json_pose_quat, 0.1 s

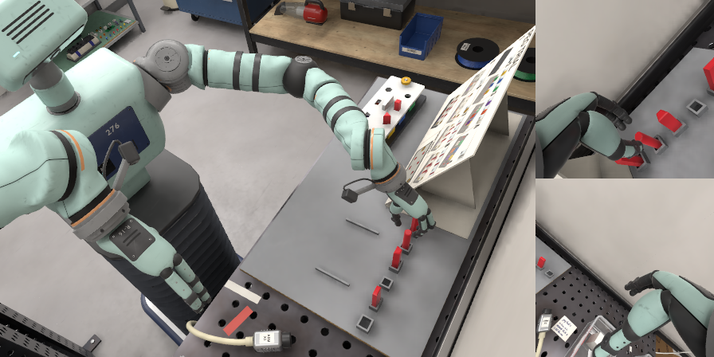R 525 -111 402, 0 0 -100, 100 0 0, 81, tips 13 -10 103, 18 89 104, 3 89 105. L 658 283 112, 0 1 -100, -100 -10 0, 28, tips 13 -19 105, 18 -60 105, 3 -60 106. Base. Camera 823 -149 866, -51 38 -78, 75 64 -18
{"right": {"position": [0.525, -0.111, 0.402], "rotation": [0.001, 0.707, 0.707, -0.001], "gripper": 0.081, "thumb": [0.013, -0.010, 0.103], "index": [0.018, 0.089, 0.104], "middle": [0.003, 0.089, 0.105]}, "left": {"position": [0.658, 0.283, 0.112], "rotation": [0.001, -0.741, 0.672, 0.003], "gripper": 0.028, "thumb": [0.013, -0.019, 0.105], "index": [0.018, -0.060, 0.105], "middle": [0.003, -0.060, 0.106]}, "base": [0.000, 0.000, 0.000]}

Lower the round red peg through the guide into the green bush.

{"left": {"position": [0.659, 0.284, 0.095], "rotation": [0.002, -0.740, 0.672, 0.003]}}
